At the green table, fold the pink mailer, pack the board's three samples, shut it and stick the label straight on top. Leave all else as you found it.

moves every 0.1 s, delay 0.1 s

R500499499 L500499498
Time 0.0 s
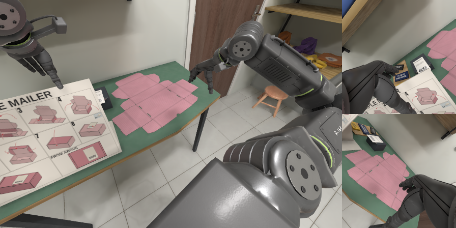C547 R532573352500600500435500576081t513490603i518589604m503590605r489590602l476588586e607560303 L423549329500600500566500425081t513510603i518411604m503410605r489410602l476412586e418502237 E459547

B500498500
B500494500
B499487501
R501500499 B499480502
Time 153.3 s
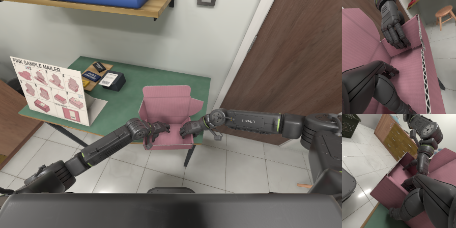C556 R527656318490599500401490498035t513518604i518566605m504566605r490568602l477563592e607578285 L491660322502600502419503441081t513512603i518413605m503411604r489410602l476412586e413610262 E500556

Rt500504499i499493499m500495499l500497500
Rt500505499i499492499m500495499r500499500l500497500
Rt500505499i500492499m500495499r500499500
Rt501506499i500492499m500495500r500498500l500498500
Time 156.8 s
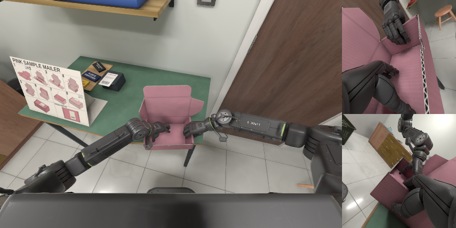C556 R528655318475597499403475497017t513528603i519558606m503558606r489558602l477557592e609583278 L491660322501600501419502441081t512510603i518412605m503409604r489410602l476412586e414610262 E500556

hold
R502497500
R502497500500500501500
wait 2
R501498500500500495500
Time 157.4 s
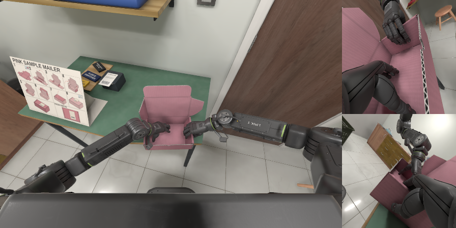C556 R528655318473596499404473497017t513528603i519558606m504558606r489558602l477557592e610584278 L491660322501600501419502441081t512510603i518412605m503409604r489410602l476412586e414610262 E500556

R499498499500500489500
R498499499501500484500
R498499500501500483500
R499499500501500487500
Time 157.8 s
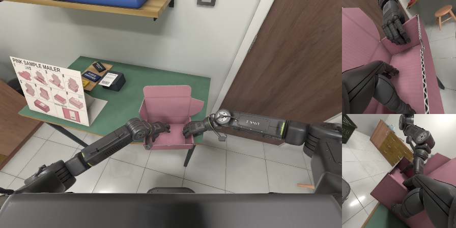C556 R528655318482598499402482497017t513528603i519558606m504558605r489558602l477556592e609581281 L491660322501600502419502441081t512510603i518412605m503409604r489410602l476412586e413610262 E500556

hold
Rt504528486l500498500
hold
hold
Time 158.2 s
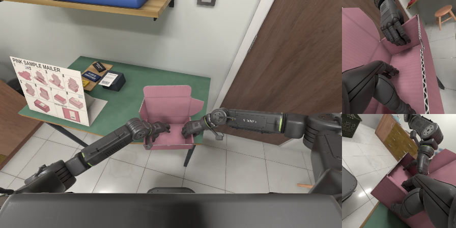C556 R528655318492600500400492497018t513527604i519557606m504557605r490557601l477555592e607577285 L491660322501600501419502441081t512510603i518412605m503409604r489410602l476412586e414610262 E500556

hold
R503500499499500506500
R504499499499500512500
R505499499499500518500
R506498500499501520500
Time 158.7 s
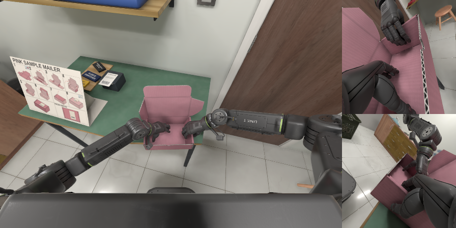C556 R528655318487599500401487497017t514527604i519557606m504557605r490557601l477554592e608579283 L491660322501600501419502441081t512510603i518412605m503409603r489410602l476412586e414610262 E500556

R505497500500501516500
hold
hold
L496511497
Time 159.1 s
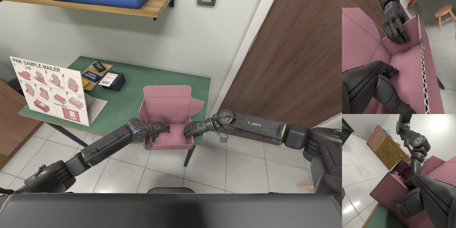C556 R528655318471596499404471497017t513528603i519557606m504557605r489558602l477557592e610585277 L491660322501600501419502441081t512510603i518412605m503409603r489410602l476412586e413610262 E500556

hold
Rm500488496r501496499l501496499
R501497500499500500500
R501499499497500494500
R500500499494500488500
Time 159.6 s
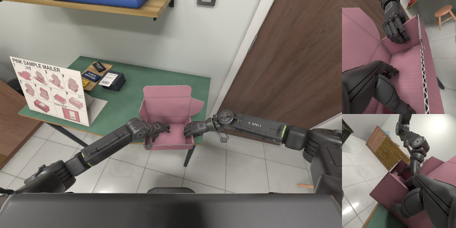C556 R528655318470595499405470497017t513528603i519557606m504557606r490558602l477557592e610585277 L491660322501600501419502442081t512509603i518412605m503409604r489410602l476412586e413610262 E500556

R500502498493500483500
R500503498491500481500
R501504499487499481500
R501505500482499483500
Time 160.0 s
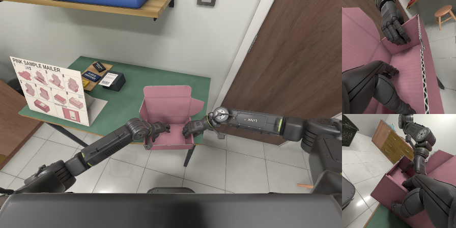C556 R528655318486599492401486498017t513528603i519557606m504557605r490557602l478555591e608580283 L491660322501600501419502442081t512509603i518412605m503409604r489410602l476412586e414610262 E500556

R502506500479499487500
R503508500478499490500
R504508499483500494500
R504507498i498481493m500489497r499497500l499499500
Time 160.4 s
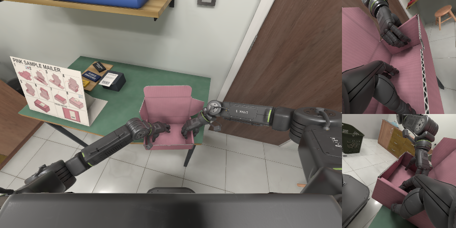C556 R528655318498596472400497498018t513527604i519556605m504558605r490558601l479555591e601578290 L491660322501600501419501442081t512509603i518412605m503408604r489410602l476412586e414610262 E500556

R504505498
R505503497
hold
hold
hold
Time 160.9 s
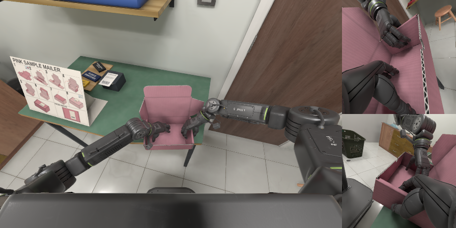C556 R528655318499594467400498498018t512527604i518556605m503558605r489558602l478556591e599579292 L491660322501600501419501442081t513509603i518412605m503408604r489410602l476412586e414610262 E500556

R504506498
R504507498
R504506498
R504503498
hold
R504502498
Rr501495499
hold
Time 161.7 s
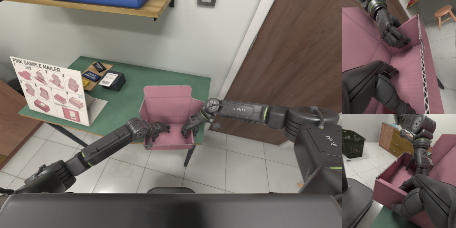C556 R528655318499594467400498498018t512527604i518556605m503558605r489559602l478556591e599579292 L491660322501600501419501442081t513509603i518412605m503408604r489410602l476412586e414610262 E500556

hold
R504508498
R504513497
R504516497
R505518497
hold
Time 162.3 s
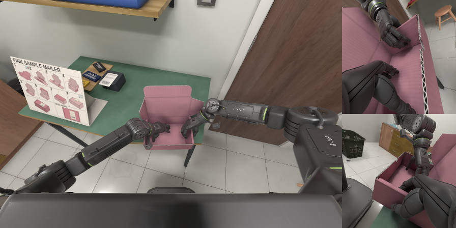C556 R528656318499594467400498498018t513526604i518556605m503558605r490558602l478556591e598580292 L491660322501600501419501442081t512508603i518412605m503408604r489410602l476412586e414611263 E500556

R505517497498500497500
hold
hold
hold
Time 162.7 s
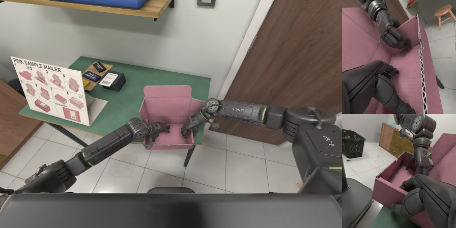C556 R528656319499594467400498498018t513526604i519555605m504558605r490558602l478556591e598580293 L491660322501600501419501441081t512508604i517412605m503408604r489410602l476412586e414611263 E500556

R505517497t502525489i498485495m500490497r499497500l499499500
R505518497t502521492i498487496m500491498r499498500
R505519497t502518493i499488497m500492498
R505519497t501516495i499489498m500493499
Rt501515495i500489498r500498500l499499500
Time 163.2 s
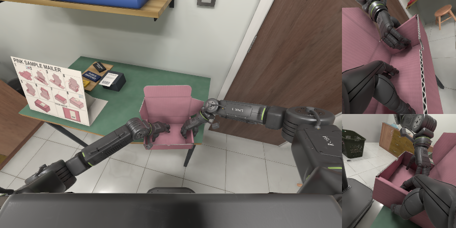C556 R528657319499594467400498498019t514526603i518556605m504558605r489559602l478557592e597580293 L491660322501600501419501441081t512508604i517412605m503408604r489410602l476412586e414611263 E500556

Rt501514496i499489498l499499500
Rt500514496i499489497r500498500l499499500
Rt500513496
R506514498i499490498m500493499l499499500
Rt500513497
Rt500512497
Rt500516495i499488497m500491498
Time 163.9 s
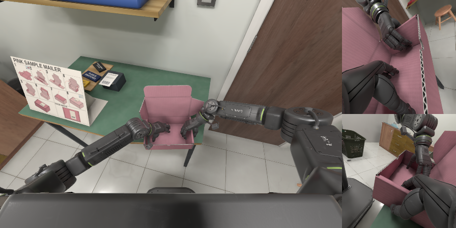C556 R528658319499594467400498498021t514525604i518558606m504560605r489560602l478558592e597581293 L491660322501600501419501441081t512508604i517412605m503408604r489410602l476412586e414611263 E500556

R506509497t502526489i499482494m500488497r500496499
R506504497t503530486i499479493m500487496r500495499l499498500
R506501497
R505498498
R505496498r501495499
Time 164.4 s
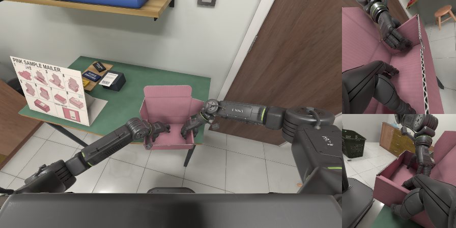C556 R528657318500594466400499498020t513526603i517558605m503560605r489561602l477559592e598580292 L491660322501600501419501442081t513509603i518412605m504408604r489410602l476412586e414610262 E500556

R505495498
hold
R503496499
hold
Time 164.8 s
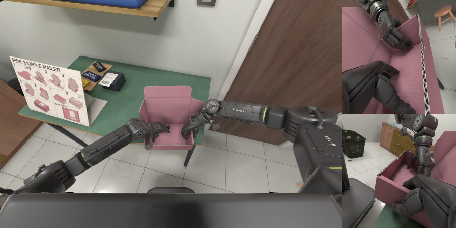C556 R528657317500594466400500498017t513529603i517558606m503559606r489560602l477559592e598579291 L491660321501600501419502442081t513509603i518412605m504409603r489410602l476412586e413610262 E500556

hold
hold
R502502500
R502507500
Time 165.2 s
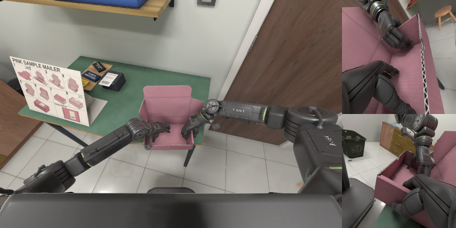C556 R528657317501594466400500498017t513529603i517558606m503559606r490560602l477558592e598579291 L491660321501600502419502442081t513509603i518412605m504409603r489410602l476412586e413610262 E500556

R502510500i500479492m501487496r500495499l501497500
R502510500
R503510500
R503510500
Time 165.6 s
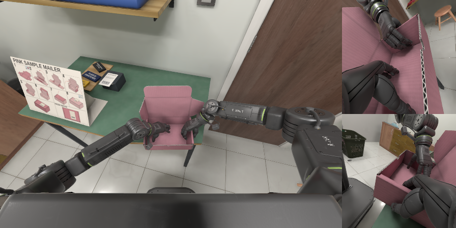C556 R528658318500594466400499498017t514528603i517557605m504558605r490559602l478557592e597580292 L491660322501600501419501442081t512509603i518412605m504408604r489410602l476412586e414610263 E500556

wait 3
R503510500t502522490i500483495m499490497l499499500
R503511500t501519492i500485496m499491498r500497500
R503512500t501516494i500487497m500492498r500498500
R504513499t500514495i499488497
Rt500513495i499489497m500493498
Rt500512496
Ri499490498
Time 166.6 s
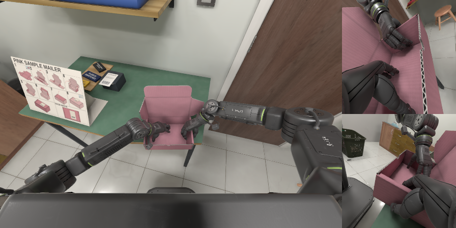C556 R528658318500594467400499498018t515527603i518557605m504558605r490559602l478557592e597581293 L491660322501600501419501442081t512508603i518412605m503408604r489410602l476412586e414611263 E500556

Rt500511497m500494499
hold
Rt499510497
R504511499t500514496i499488497m500493499
R504508499t501524489i499483494m500490497r500496499l499498500
R504503499t502528487i499480493m500489497
R504500499
R503497499l500497500
R503495499m500488496
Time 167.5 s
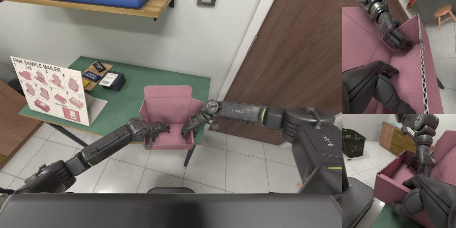C556 R528658318500594467400499498017t514528603i519557605m504558605r489559602l477557592e598580292 L491660322501600501419501442081t512509603i518412605m504408604r489410602l476412586e414610263 E500556

R503494499t503527486
hold
R502495500
Ri498481493r501496499l500496499
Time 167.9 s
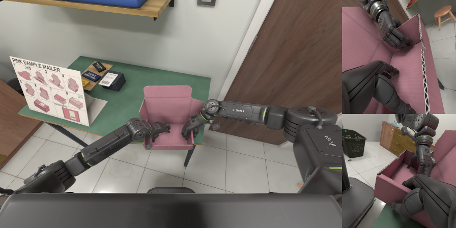C556 R528657317501594466400500498014t514529603i519556605m504557605r489558602l477556592e598579291 L491660321501600501419502442081t513509603i518413605m504409603r489410602l476412586e413610262 E500556

hold
hold
R502502500t504528486i499479492m500487496r500496499
R502506500
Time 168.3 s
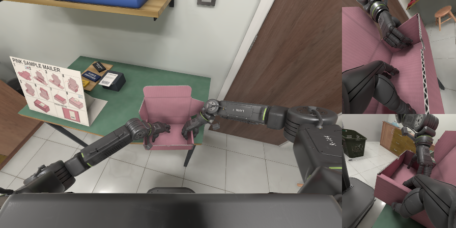C556 R528657317501594466400501498014t513530603i518556605m504557605r490557602l476555592e598579292 L491660321502600502419502442081t513509603i518413605m504409603r489410602l476412586e413610262 E500556

R502509500
R502510500
hold
hold
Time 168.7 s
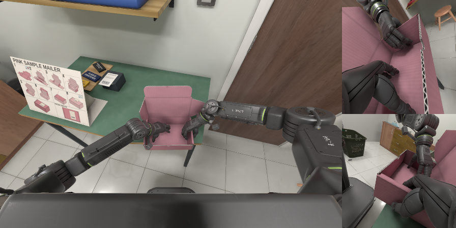C556 R528658318501594467400500498013t514529603i517555605m503556605r490556602l477555592e597580292 L491660322501600501419502442081t512509603i518412605m504408604r489410602l476412586e414610263 E500556

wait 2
R502510500t502524489i499483494m500490497l500498500
R502511500t501520491i499485495m500491497r500498500
R502512500t501517493i500486496m500492498r500499500
Rt501516494i500488497
R503513500t500514495m500493498
R503512500t500514495i499489497
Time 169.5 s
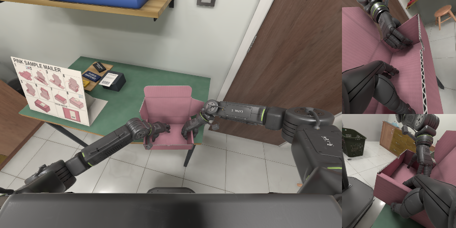C556 R528658318500595468400499498014t515528603i518554605m503555605r490556602l477554592e597581293 L491660322501600501419501442081t512509603i517412605m503408604r489410602l476412586e414611263 E500556

Rt500513495m500494498
Rt500513496i499490497
R503512500t500512496
hold
R503511500t500516495i499489497
R503508500t501525489i499483494m501490497r500497500l500498500
R503503500t502529486i499481493m501489497r500497499
R503500500t502529485m500489496
R503497500m500489496r500496499l500497499
R502495500i499480492
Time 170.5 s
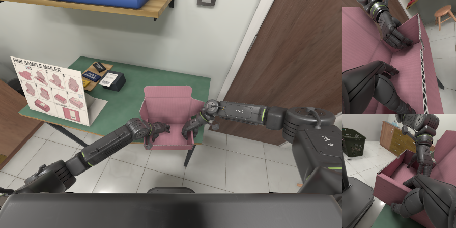C556 R528658318500594467400500498013t514529603i518554605m504555605r490556602l477554592e598580292 L491660322501600501419501442081t512509603i518412605m504408604r489410602l476412586e414610263 E500556

R502494500
hold
hold
hold
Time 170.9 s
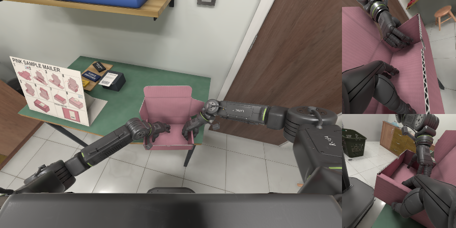C556 R528657317501594466400500498011t514530603i521553605m504554605r489555602l477553591e598579292 L491660321501600501419502442081t513510603i518412605m504409603r489410602l476412586e413610262 E500556

hold
hold
R501502500
R501506500
R502509500t504528486i496481492r501497499l501499500
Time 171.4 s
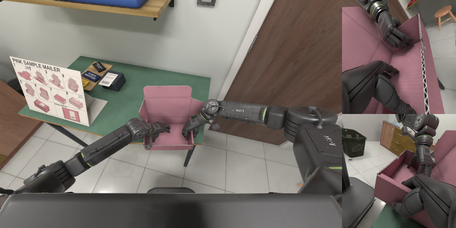C556 R528657317501594466400501498011t514530603i521553605m504554605r489555602l477553591e598579292 L491660321501600501419502442081t513509603i518412605m504409604r489410602l476412586e413610262 E500556

R502509500
R502510500
hold
hold
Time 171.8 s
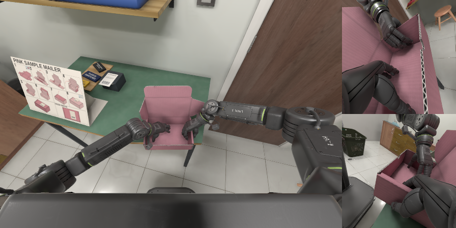C556 R528658318501595467400500497011t514530603i518553605m504554605r490554601l478553591e597580293 L491660322501600501419501442081t512509603i518412605m504408604r489410602l476412586e414611263 E500556

hold
R502510500t502525488i498484494m500491497l499499500
R502511500t501521490i499486495m500493497r500499500l499500500
R502512500t501518492i499488496m500494498
Rt500516494i499489497l500499500
R502512500t500514495i499490497
Rt500513495i499491497m500495498
Rt500513496
Rt499512496m500496499
Ri499492498
Rt499512496r499500500
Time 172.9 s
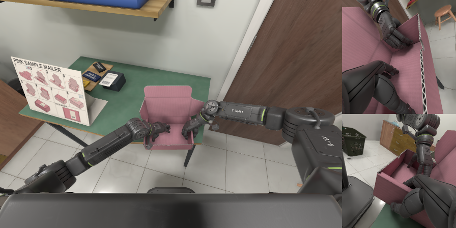C556 R528658318501595469400500498012t515528603i518553605m504554605r490554602l477552592e597580293 L491660322501600501419501442081t511509603i517412605m503408604r489410602l476412586e414611263 E500556

Rt500515495i499490497m500495499r499499500
R502507500t501525489i499484494m500492497r500498500l500499500
R502503500t502529486i499482493m500491497r500497499l500498500
R502500500t502529485m500490496r500496499
R502497500i497482492
R502495500l501497499
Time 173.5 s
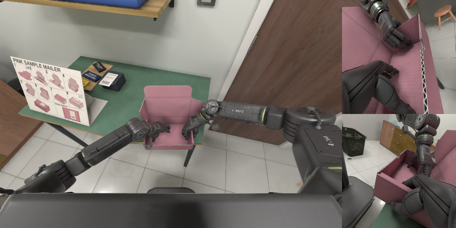C556 R528658318501595468400500498011t515530603i520552605m503553605r489554602l476552592e598580292 L491660322501600501419502442081t512509603i518412605m504408604r489410602l476412586e414610263 E500556

R502494500i498481492r501496499
R501494501
Rt504529485i501480492m501488496
hold
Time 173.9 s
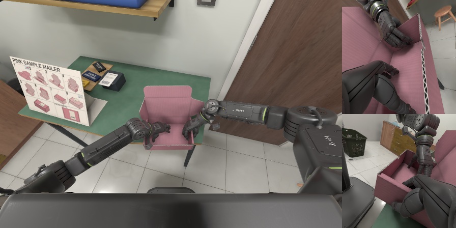C556 R529657317502594467400501497009t513530603i520552605m503553605r490553602l476552591e598579292 L491660322501600501419502442081t513509603i518412605m504409603r489410602l476412586e413610262 E500556

hold
Rt504531483r500498500
hold
hold
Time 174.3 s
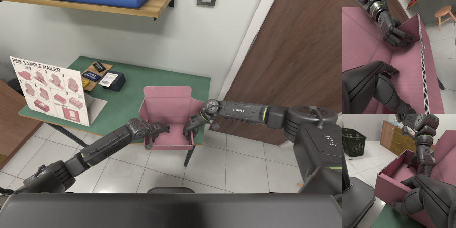C556 R529657317502594467400501498005t514531603i525548604m504549605r490550601l477550591e598579292 L491660321501600502419502442081t513510603i518412605m504409603r489410602l476412586e413610262 E500556

R501501500t505531483i492483493r500498499
R501506500
R501509500i492482492r500498499
R500510500
R501510500
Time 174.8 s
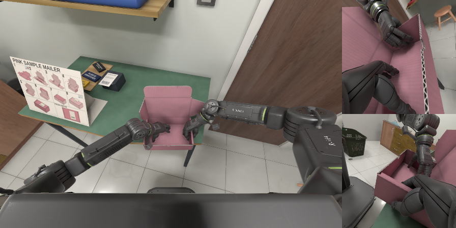C556 R529658317502594467400501497005t514531603i522548605m504549605r490549601l477549591e598580292 L491660322501600501419502442081t512509603i518412605m504408604r489410602l476412586e413610262 E500556

Rt503530483i496483492m500492496
hold
R501509500
Ri492485493
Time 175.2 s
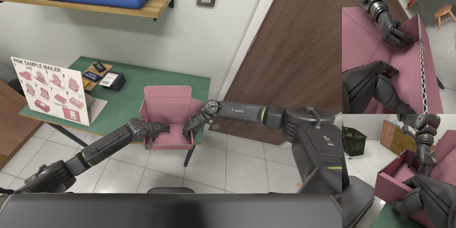C556 R528658318502595468400501497004t515531604i524547605m503548604r490549601l477549591e597580293 L491660322501600501419502442081t512509603i517412605m504408604r489410602l476412586e414611263 E500556

hold
Rt502528486i494486494m501493497r500499500l500501500
R501510500t501523489i501487495m501494498
R501511500t501520491i502489496m501495498r500500501
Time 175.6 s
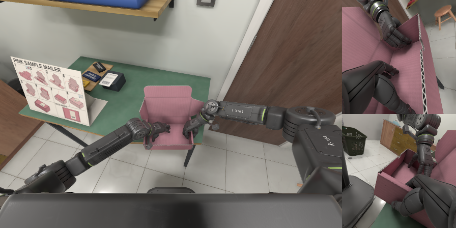C556 R529658318502595468400501497005t515531603i515548605m503548604r490549601l477549591e597580293 L491660322501600502419502442081t511509603i517412605m504408604r489410602l476412586e413611263 E500556

Rt500518492i501490496m500496498
R501512499t500516493
Rt499515494i500491497m500496499r500499500l501501501
R501512499t499515495i499492497m500497499
Rt499514495
Ri499493497l501499500
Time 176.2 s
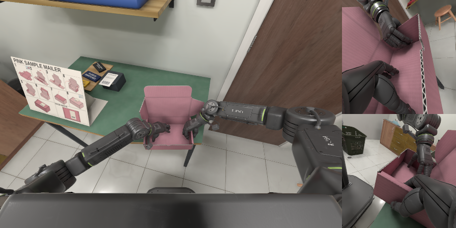C556 R528658319501595470400501497006t516530604i518548605m504548604r490549602l477551592e597580293 L491660322501600501419501442081t511509603i517412605m503408604r489410602l476412586e414611263 E500556

Rt499514495r500499500
hold
hold
R502513499t499513495
R502514499
hold
R502514499
hold
R502514499
hold
hold
R502516499
R502517499
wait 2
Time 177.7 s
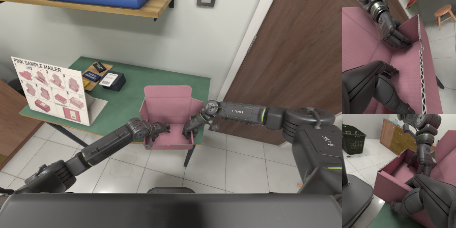C556 R528659319501596471400500497006t516529603i518548604m504548604r490549602l477550592e597580293 L491660323501600501419501442081t511508603i517412605m503407604r489410602l476412586e414611264 E500556

hold
R502512498t499522491i499490496m500495498r500498499l500499500
R502507498t501531484i499484493m500493497r500496499
R502501499l501498500
R502496499
R501494499r501496498l501498499
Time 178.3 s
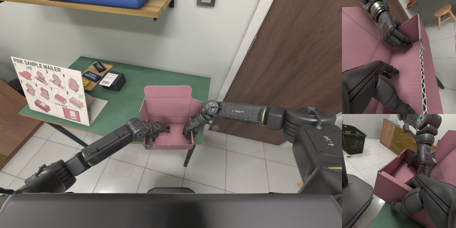C556 R528658318502595470400501497005t516530603i517548605m503548604r489548602l476549592e598580293 L491660322501600501419501442081t512509603i517412605m504408604r489410602l476412586e414611263 E500556

R501493499i499483492m501492496r501495498
hold
R500494500t504531483i499482492m501490496l501500500
hold
